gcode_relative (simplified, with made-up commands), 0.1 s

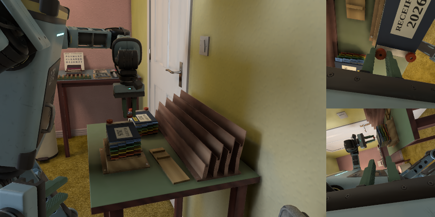R 141 -384 161, 44 88 -16, -7 -15 -99, 24. L 340 66 149, 0 -1 -100, -100 -4 0, 23. Base. Camera 224 -837 470, 25 92 -31, 96 -26 2

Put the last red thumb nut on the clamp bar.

T2 G91 G1 X0.1 Y0.0 Z-1.2 A0.0 B0.0 C0.0 S18.5
